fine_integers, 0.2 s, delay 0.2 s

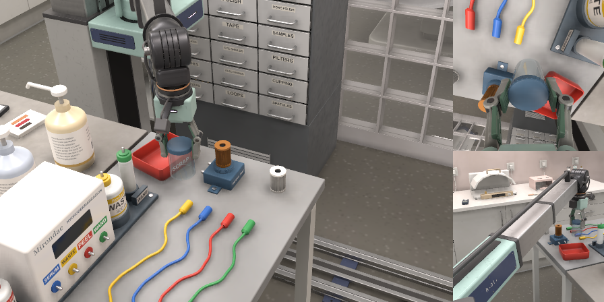R 603 -686 107, 0 0 -100, -95 -32 0, 52. Camera 1161 -1504 812, -39 71 -59, 89 46 -4
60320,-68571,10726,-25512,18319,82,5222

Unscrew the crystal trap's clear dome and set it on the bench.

60231,-68686,5343,-25496,18403,-54,4253
